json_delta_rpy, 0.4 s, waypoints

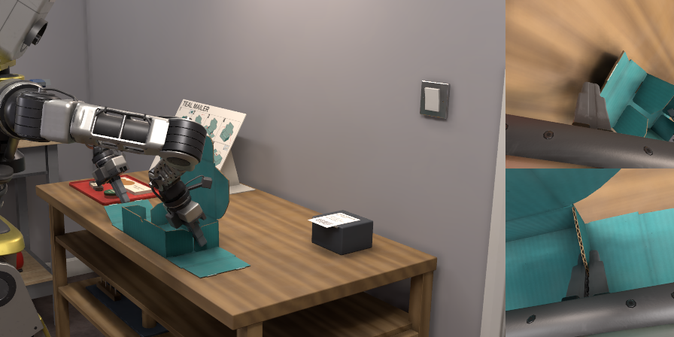R 460 -168 832, 48 0 -88, 1 -100 0, 2. L 447 248 842, 23 -48 -85, 26 -81 53, 0. Base. Camera -422 -1636 1423, 56 79 -23, 82 -58 1

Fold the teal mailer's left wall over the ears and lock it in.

{"right": {"position": {"x": -1.1, "y": -0.7, "z": -13.9}, "rotation": {"roll": -0.1, "pitch": 1.0, "yaw": 0.2}, "grip": 0.00}, "left": {"position": {"x": -0.4, "y": -32.6, "z": 4.2}, "rotation": {"roll": -7.3, "pitch": -0.7, "yaw": 5.7}}}
